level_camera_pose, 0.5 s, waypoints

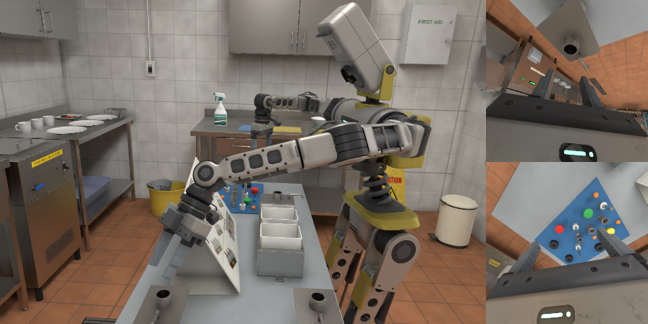R 88 375 1446, 0 100 0, -55 0 -84, 110. L -156 411 619, -44 81 -39, 66 0 -75, 50. Base. Camera 607, 1 29 96, 100 -2 0
R522594612500600500445500416110 L461603405456581461566500425050 B500500500

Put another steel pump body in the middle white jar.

L460622405457581460568500427050
